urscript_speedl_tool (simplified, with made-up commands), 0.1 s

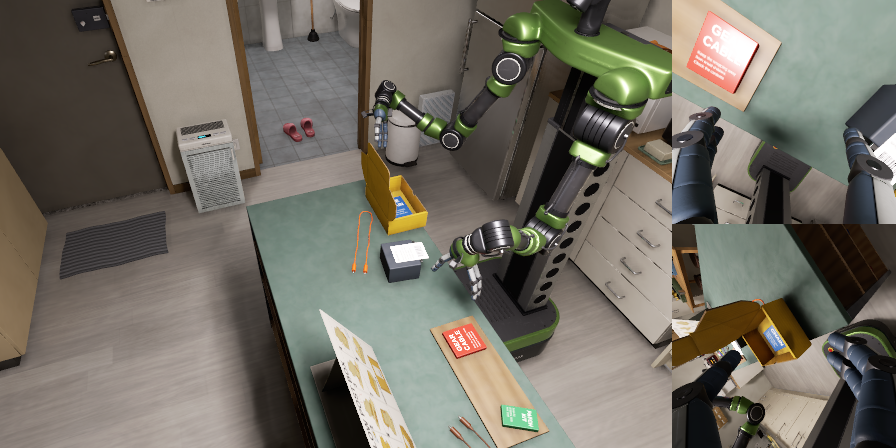R 160 1053 1588, -6 72 -70, 27 68 68, 96, tips 0 -57 146, 12 56 147, -12 56 147. L 345 1101 894, -11 99 -10, -71 0 71, 126, tips 0 76 145, 12 -76 146, -12 -75 146. Base. Camera 2064, -1 69 72, 100 2 0

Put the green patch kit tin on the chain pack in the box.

right: speedl(in_tool([0.000, 0.000, 0.000, 0.00, 0.00, 0.00]), a=5)
right: rq_move(62)
right: set_thumb([0.000, 0.000, 0.000])
right: set_index([0.000, 0.000, 0.000])
right: set_middle([0.000, 0.000, 0.000])
left: speedl(in_tool([0.150, -0.229, 0.043, 0.06, -0.04, -0.42]), a=5)
left: rq_move(0)
left: set_thumb([0.000, 0.000, 0.000])
left: set_index([0.000, 0.000, 0.000])
left: set_middle([0.000, 0.000, 0.000])
set_base([0.000, 0.000, 0.00])
